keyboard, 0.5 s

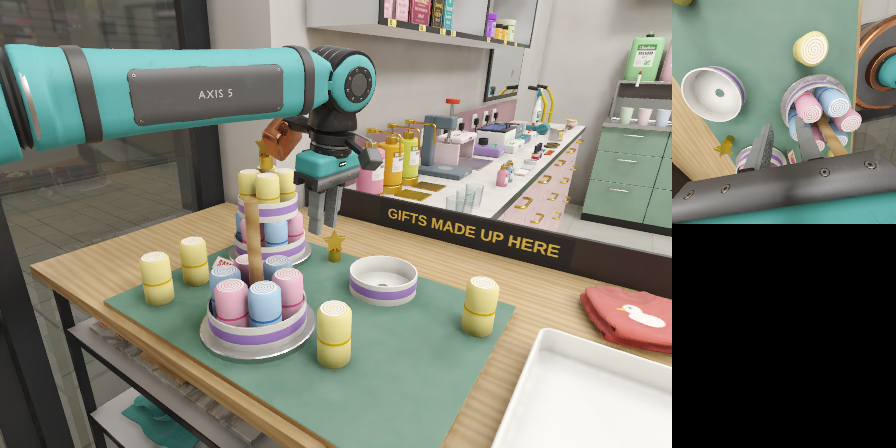R -19 243 626, -10 99 7, -59 0 -81, 30. Camera 446, 0 36 93, 100 -1 0

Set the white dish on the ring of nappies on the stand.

> d61 f75 w55 i11 e3 j14
